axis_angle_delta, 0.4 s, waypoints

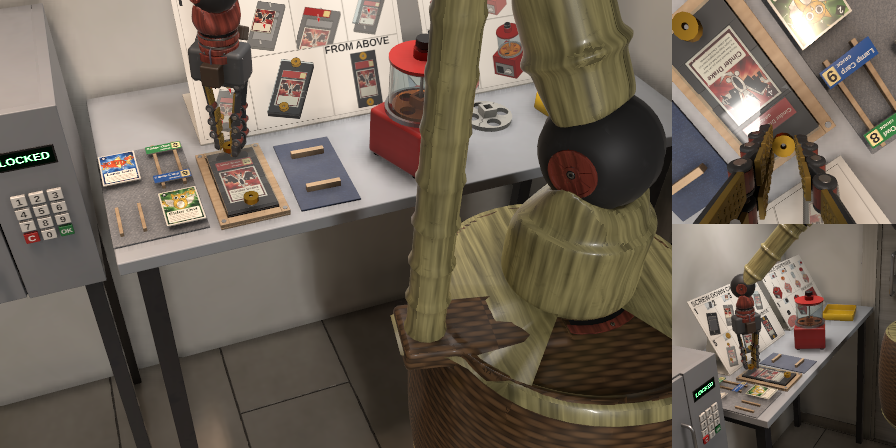R 520 413 49, -1 1 -100, 39 92 1, 22. Camera -567 368 775, 75 -10 -65, -13 -99 0

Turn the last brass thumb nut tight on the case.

position: 0.0 -0.2 -0.1; rotation: 0.00 0.01 -1.00 51.6; gripper: 1.9
